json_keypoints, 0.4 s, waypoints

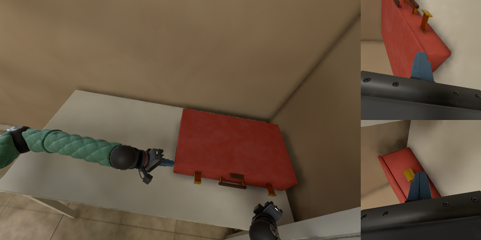R 656 -701 78, 71 -40 -57, -50 28 -82, 0. L 657 -251 150, 42 -73 -54, -27 47 -84, 0. Base. Camera 357 -303 799, 64 10 -76, 30 -95 12
{"right": {"points": [570.2, -652.2, 146.5, 661.0, -703.3, 86.1, 651.0, -697.7, 69.7]}, "left": {"points": [606.7, -163.1, 214.5, 654.3, -246.2, 141.6, 659.7, -255.5, 158.5]}, "base": [0.0, 0.0, 0.000]}

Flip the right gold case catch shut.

{"right": {"points": [583.7, -662.7, 135.4, 674.8, -713.9, 75.2, 662.2, -706.8, 55.1]}, "left": {"points": [555.9, -205.6, 213.1, 619.5, -277.7, 140.5, 626.9, -286.3, 158.8]}}
